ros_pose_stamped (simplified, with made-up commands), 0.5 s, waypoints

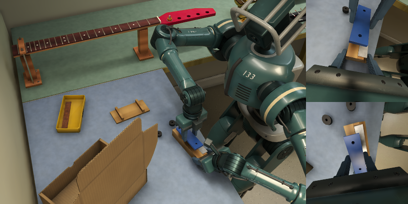R 354 90 75, 0 0 -100, -98 -21 0, 38. L 329 160 23, 12 -74 -66, -97 -22 6, 57. Base. Camera 772 829 1116, -24 -66 -72, -94 35 -1
right_pose: {position: {x: 0.3538, y: 0.0902, z: 0.0755}, orientation: {x: 0.778, y: -0.628, z: 0.001, w: 0.000}}
right_gripper: {position: 0.0379}
left_pose: {position: {x: 0.3289, y: 0.1601, z: 0.0229}, orientation: {x: 0.719, y: -0.561, z: 0.301, w: 0.278}}
left_gripper: {position: 0.0574}
base: {forward: 0.0000, left: 0.0000, turn_left: 0.000}

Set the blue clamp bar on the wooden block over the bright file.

right_pose: {position: {x: 0.3540, y: 0.0889, z: 0.0501}, orientation: {x: 0.778, y: -0.628, z: 0.000, w: 0.000}}
right_gripper: {position: 0.0340}
left_pose: {position: {x: 0.3288, y: 0.1605, z: 0.0203}, orientation: {x: 0.718, y: -0.564, z: 0.302, w: 0.272}}
left_gripper: {position: 0.0536}
base: {forward: -0.0002, left: -0.0001, turn_left: 0.000}
